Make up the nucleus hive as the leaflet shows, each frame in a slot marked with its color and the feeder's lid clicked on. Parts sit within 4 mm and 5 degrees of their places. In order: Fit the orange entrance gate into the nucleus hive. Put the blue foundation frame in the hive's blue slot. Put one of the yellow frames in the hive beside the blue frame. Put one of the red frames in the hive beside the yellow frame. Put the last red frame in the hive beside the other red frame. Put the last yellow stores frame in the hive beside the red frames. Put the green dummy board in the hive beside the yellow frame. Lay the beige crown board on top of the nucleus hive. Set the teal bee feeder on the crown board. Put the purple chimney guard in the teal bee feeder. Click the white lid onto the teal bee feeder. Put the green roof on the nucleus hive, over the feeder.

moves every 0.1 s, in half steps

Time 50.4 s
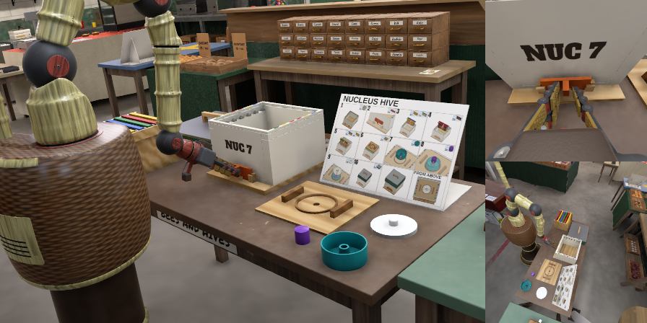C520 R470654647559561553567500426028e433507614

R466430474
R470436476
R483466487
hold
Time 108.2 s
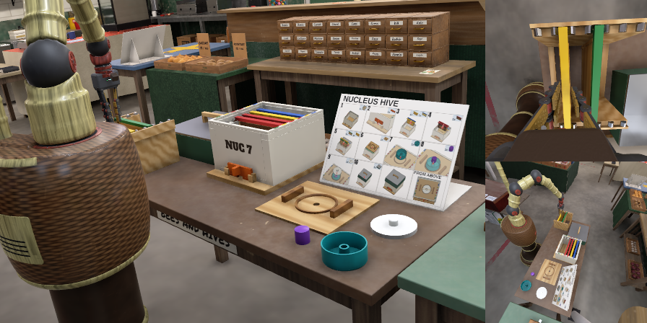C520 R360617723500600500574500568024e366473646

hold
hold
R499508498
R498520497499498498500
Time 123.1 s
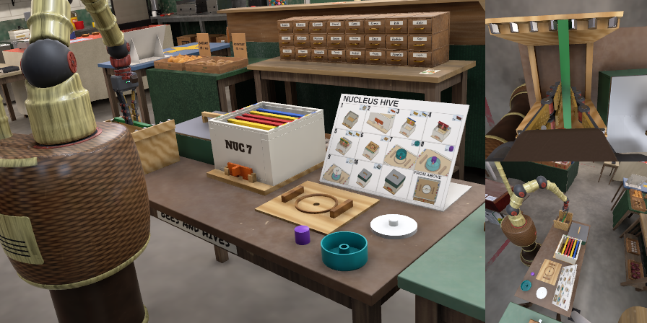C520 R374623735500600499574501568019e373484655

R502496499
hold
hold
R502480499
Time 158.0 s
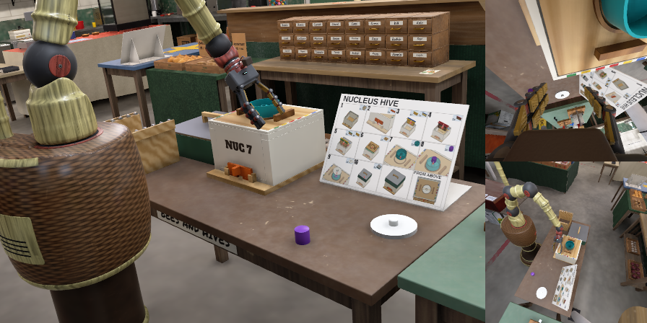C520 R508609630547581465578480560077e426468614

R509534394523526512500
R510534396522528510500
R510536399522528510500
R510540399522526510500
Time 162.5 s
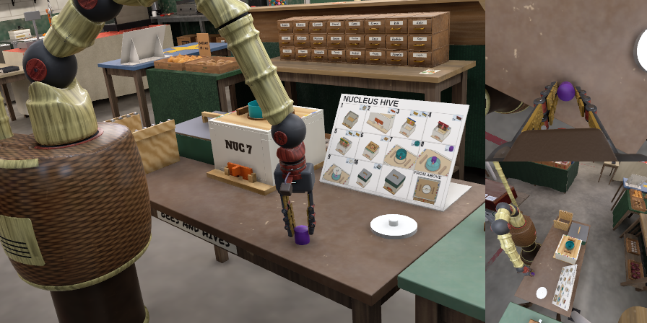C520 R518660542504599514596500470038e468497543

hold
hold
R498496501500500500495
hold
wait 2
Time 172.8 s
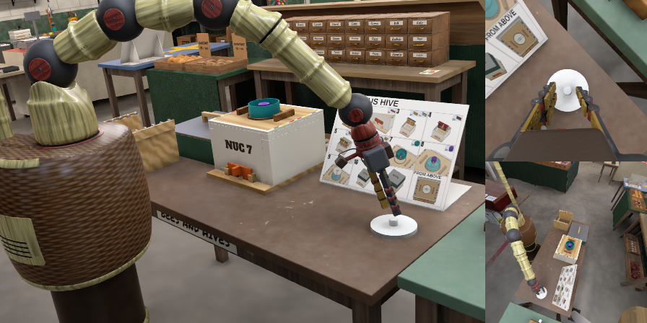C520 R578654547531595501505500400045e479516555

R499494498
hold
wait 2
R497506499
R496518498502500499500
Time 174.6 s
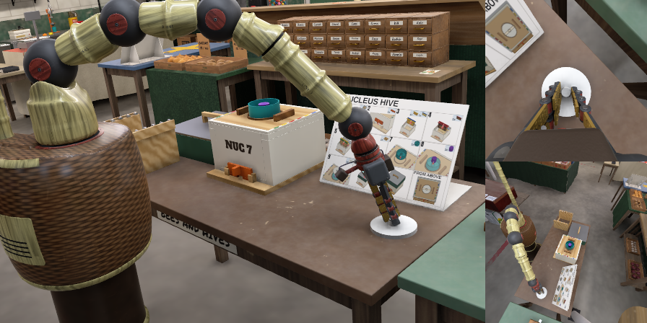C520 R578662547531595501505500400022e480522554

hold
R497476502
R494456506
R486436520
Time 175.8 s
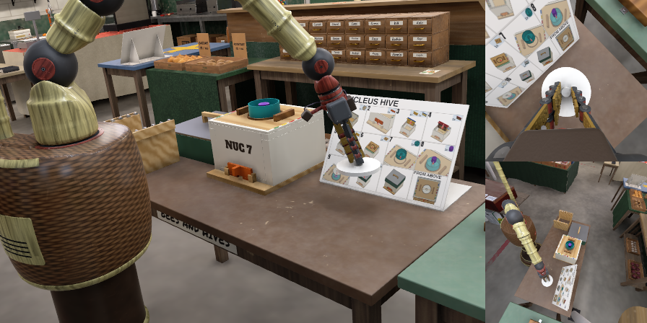C520 R561626576532595501504500400022e466486570

R453426574
R453430577501502502500
R454434579
R453438581
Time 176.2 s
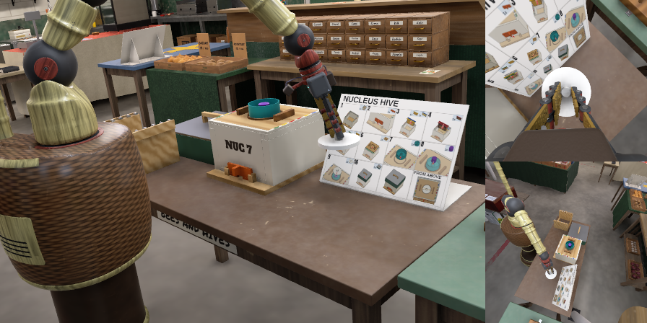C520 R552612593532595501503500400022e456473579

R449442583
R448446584
R449450586
R448456589
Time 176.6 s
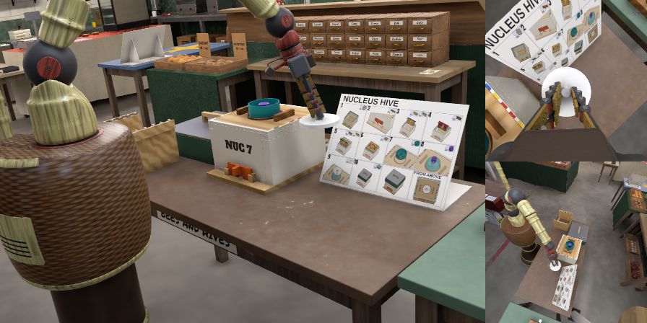C520 R541601612532595501503500400022e446464587

R449460591
R447466592500502500500
R446470593
R444476594500502500500
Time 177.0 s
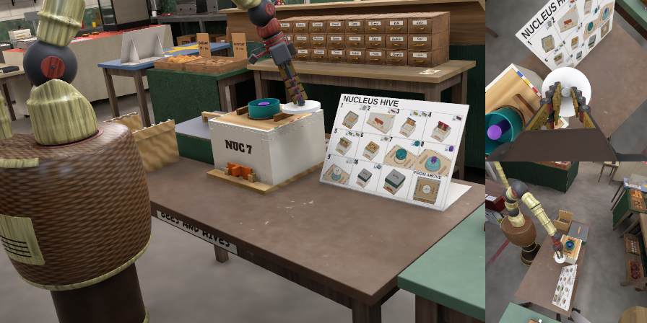C520 R530595632532595500502499400022e437459596

R443480592500504500500
R444486594
R445490595
R445496595
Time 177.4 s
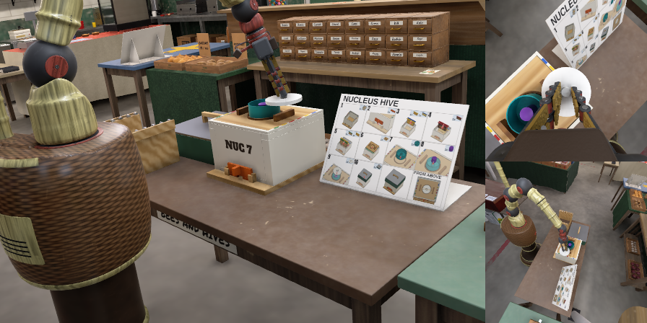C520 R519593653532595499500499400022e431458605

R446498593
R448498584
R454498576
R462496562
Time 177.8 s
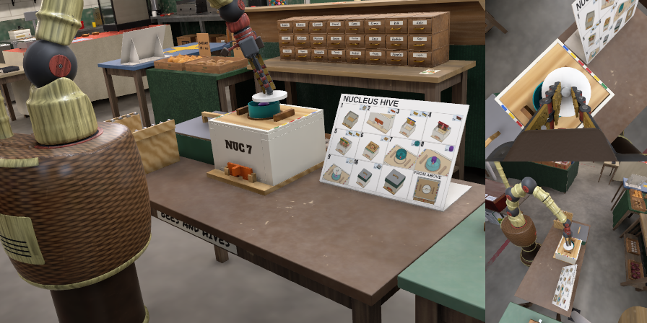C520 R509593671532595499500499400022e426460614

R471498545
R480498533
R485498523
R489496516
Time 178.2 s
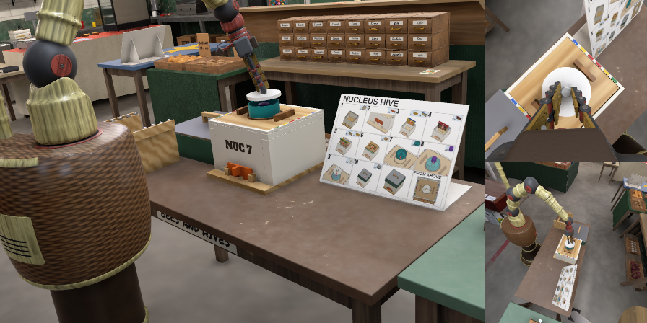C520 R505594678532595499500499400022e424461618

R492496510
hold
hold
R499496498
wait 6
R498496497
hold
hold
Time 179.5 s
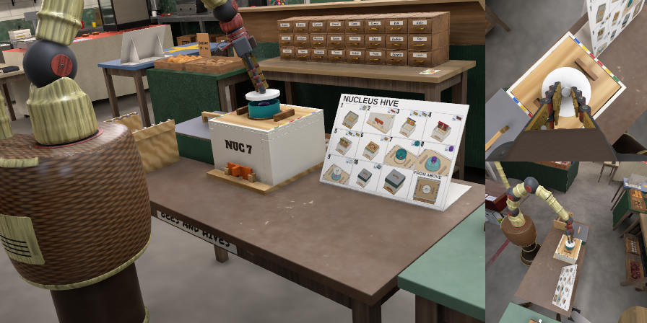C520 R504594679532595500500499400022e424461619

hold
R502508499501500502500
R502518499
R499522498
R499518498
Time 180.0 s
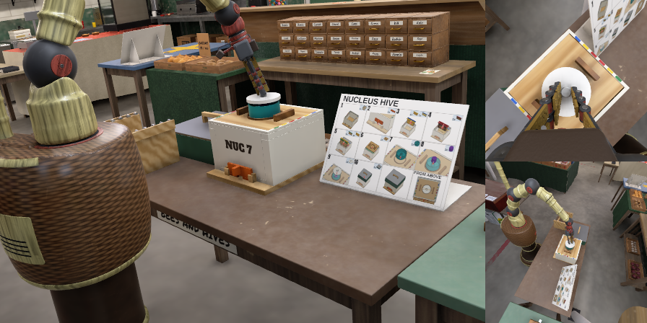C520 R505597679531595500500500400022e425463620

R499516498
R499514498
R497516499
R497516499
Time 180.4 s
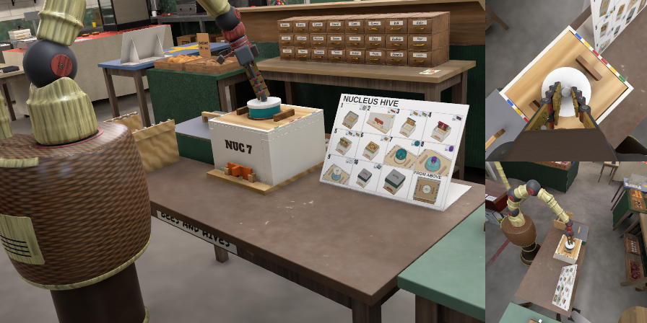C520 R505601679531595500500500400022e426465621

R496520498
R498526497
R498532497
hold
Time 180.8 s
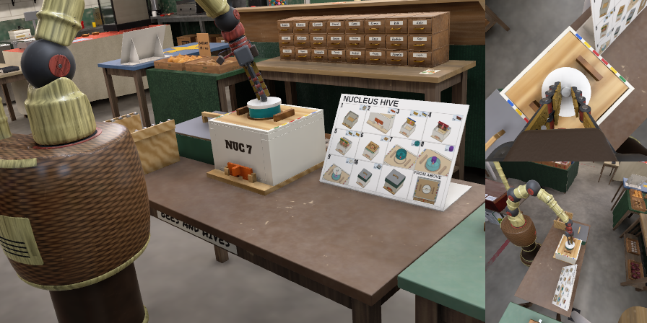C520 R505601679532595500500500400022e427466622

R498524497
R498512497
R498504497
R496496498
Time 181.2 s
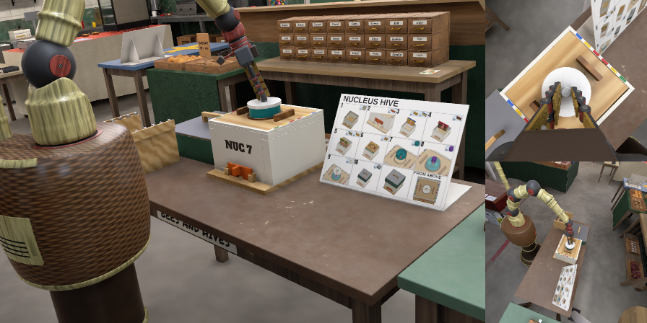C520 R505601679532595500500500400022e427466622

R495490496
R497486495
R497486495
hold
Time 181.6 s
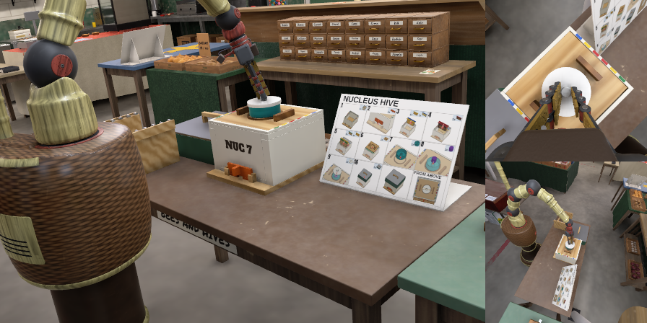C520 R505600679531595500500500400022e426465621

hold
hold
hold
R497498499
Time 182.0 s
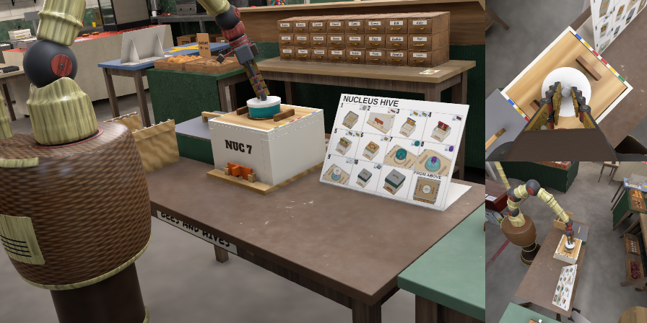C520 R505600679531595500500500400022e426465621

R496500498
R496502498
R496502498500500500510
R497500499500500500509
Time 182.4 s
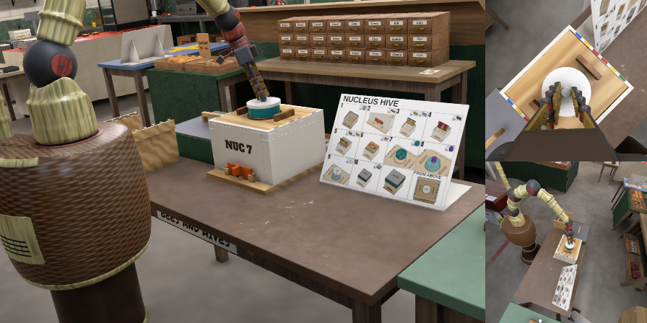C520 R504601679531595500500500400022e426465621

hold
hold
R498496497
hold
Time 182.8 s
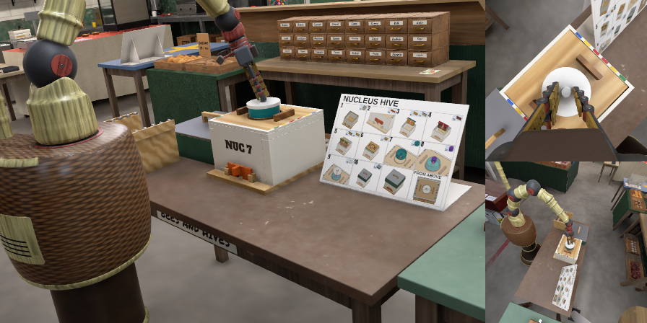C520 R504601679531595500500500400031e426465621

R499494498
R499480498
R497462502501500502500
R483454519505504509500
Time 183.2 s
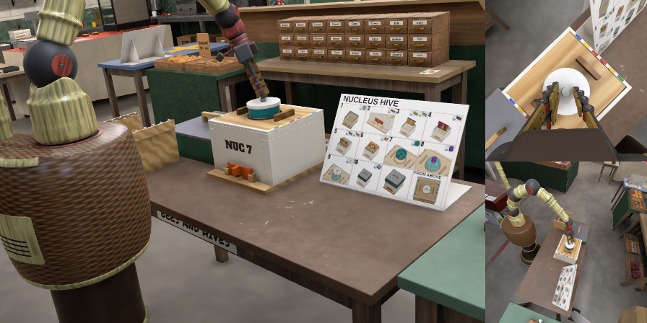C520 R504597679531595500500500400031e425463620

R470458539507510517513
R460478558510514524500
R453500570510518529500
R449512575512518532500
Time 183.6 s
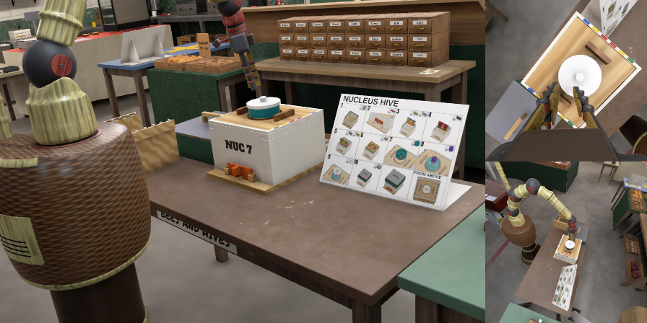C520 R497593690516599504490506401032e426464623

R449514575514518531500
R450514569516518530500
R450516569516518530500
R450518569515518533500
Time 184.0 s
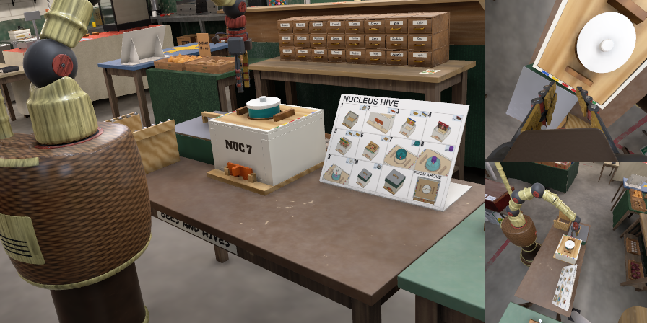C520 R488596704497599512477511403044e429472629

R451522571515518533500
R453526570514518531500
R453526570514518531500
R452528568516520530500
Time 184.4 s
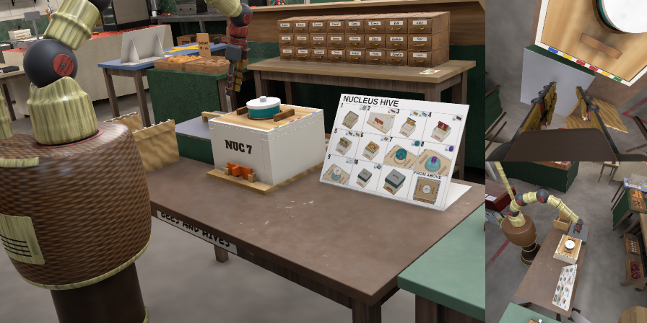C520 R477602721475594524459512409044e433482636

R454528567516520530500
R455532566515518533500
R455534566515518533500
R456538563514520531500
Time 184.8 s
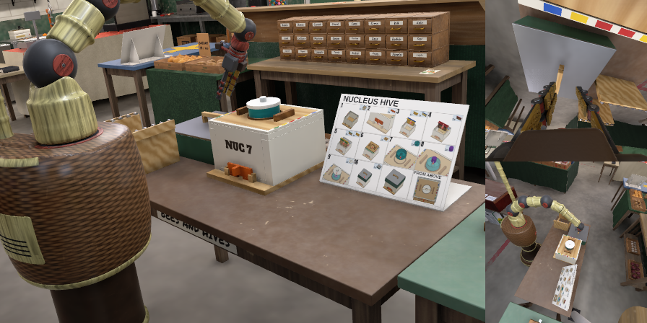C520 R467609736459583537445510417044e437494642

R456536563516520530500
R459532557515518529500
R464530549513516525500
R472524540510512520500
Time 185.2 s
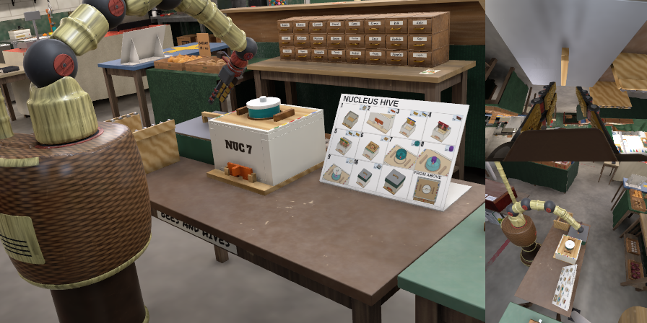C520 R459616749449570550433504426044e438507646

R478520529509510515500
R483514519507508512500
R487508513505506509500
R492504510503504505500
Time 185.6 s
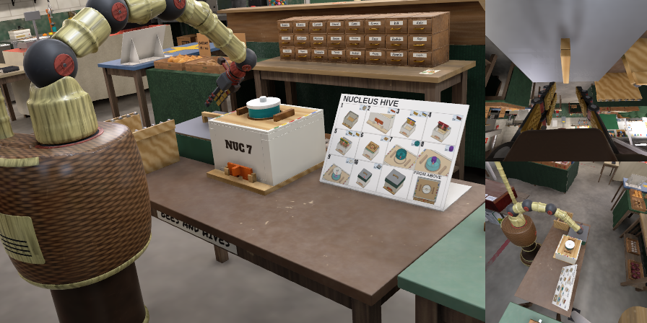C520 R455620754446563556429501430044e439514649

R494502506502502503500
hold
hold
hold
hold
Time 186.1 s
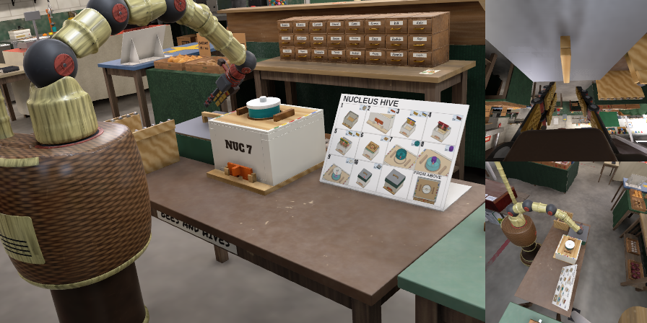C520 R455621756445561557428501430044e439515649

hold
R501510495500502500500
R502524492
R500534493
R501532497500500500500
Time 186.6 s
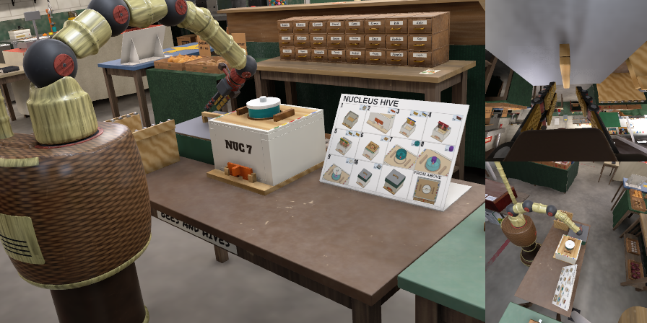C520 R455626755446562557428500431044e439518649

R501530497
R500528496
R500522496
R498516497500500500460
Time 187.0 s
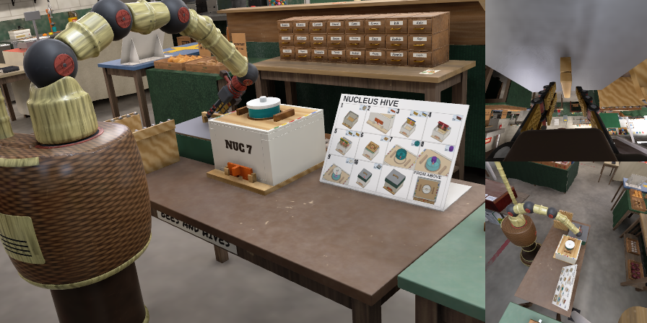C520 R455633755445562557428500431044e440524650

R499510498500500500460
R499506498500500500460
hold
R498496497500500500462
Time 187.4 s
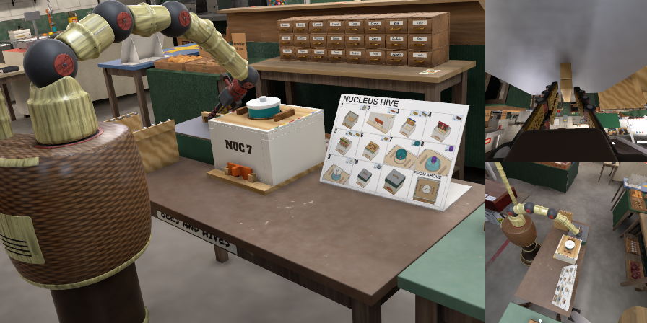C520 R455635755445562557428500431031e440526650

hold
hold
R502496499
hold
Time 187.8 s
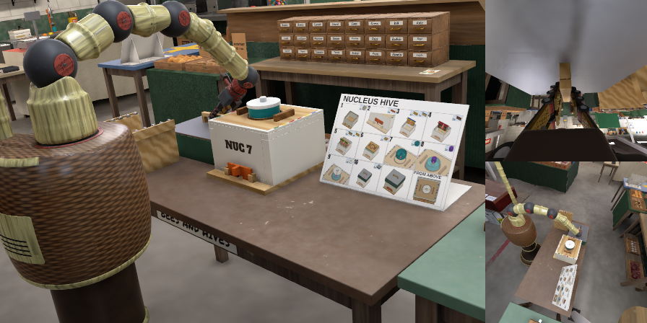C520 R455635755445562556428500430018e440526650

R502494499
R501480497
R501462497
R502434499502500499500
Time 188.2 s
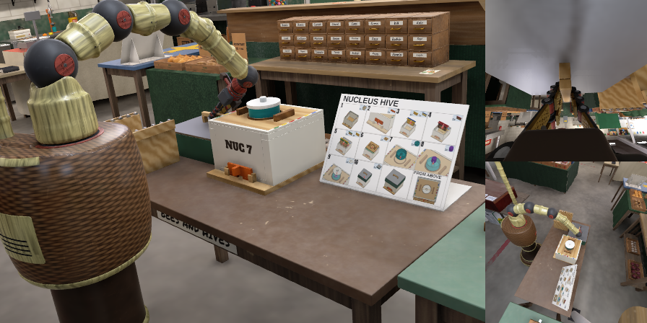C520 R455634755445562556428499431018e440524650

R501408497
R500386493
R500378493
R501376497
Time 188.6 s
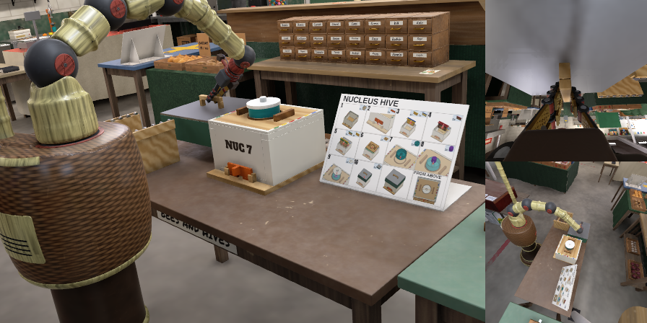C520 R455614754446563556428500431018e438507647

R502380499
R502380499
R502380499
R500378496
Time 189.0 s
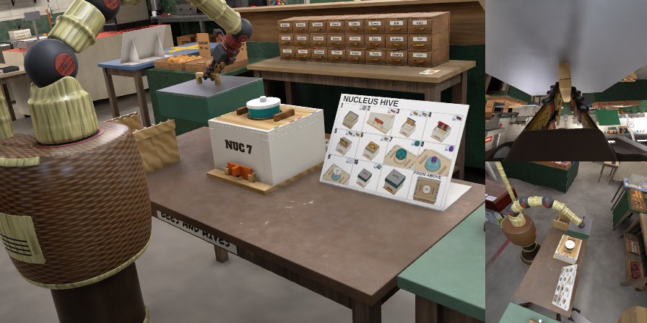C520 R455590755446563556428500431018e434493643

R504380491
R515384477
R527398459
R541420436
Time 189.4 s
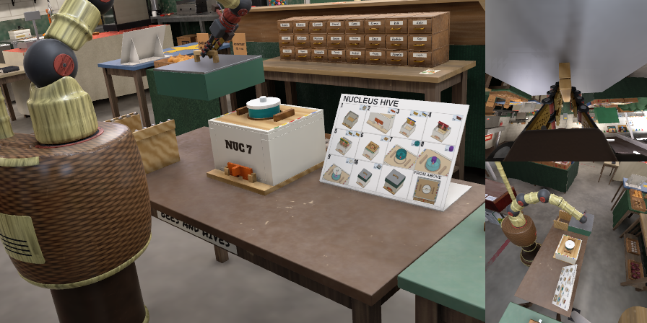C520 R458568750446563556428500431018e432480636

R553442420
R563466409503502501500
R563480407501504502500
R562490405
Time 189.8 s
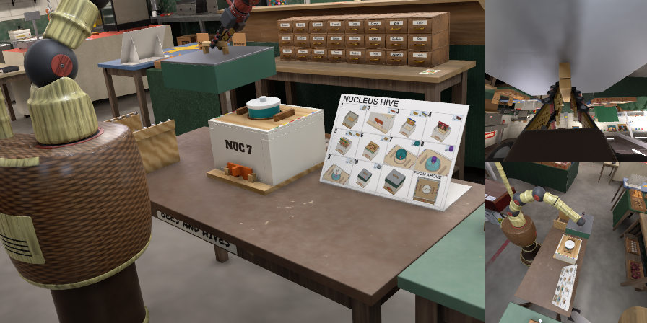C520 R470561733447562557427500432018e436473626

R561492406
R561494406
R561492406
R561492406
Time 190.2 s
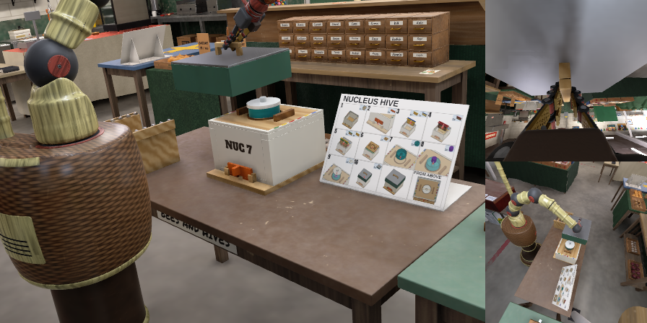C520 R483560713446562557427500432018e441471616

R561494406
R559496407
R558496410
R556504414
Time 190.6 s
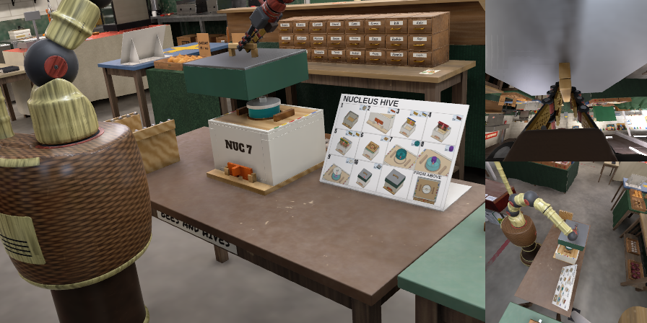C520 R496561693446562557427500432018e448472607

R552514418
R541530432
R532540448
R518544468
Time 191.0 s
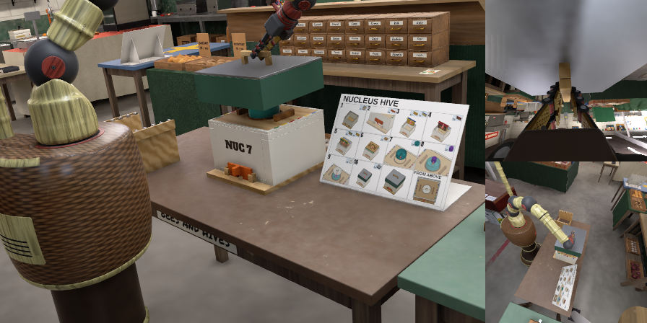C520 R506567679446562557427500432018e455477601

R507542484
R499532494
R498520497
R498510497
